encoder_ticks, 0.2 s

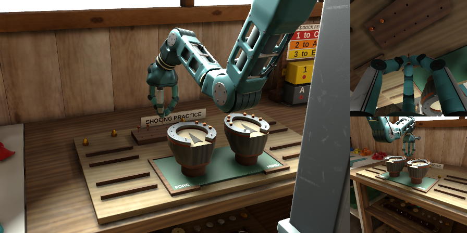R joints -5 21 92 16 -76 157, 551 73 1006, 1 0 -100, -87 -49 -1, 3, tips 0 -9 152, 9 5 152, -9 5 152. Torso joints 836. Base. Camera -417 442 1417, 85 -36 -38, -39 -92 0
1988,2286,3100,2228,1185,3834,3,0,-9,152,9,5,152,-9,5,152,836,0,0,2048

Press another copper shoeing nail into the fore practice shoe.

1970,2216,3277,2228,1075,3855,0,0,3,145,-6,-4,142,6,-3,142,836,0,0,2048
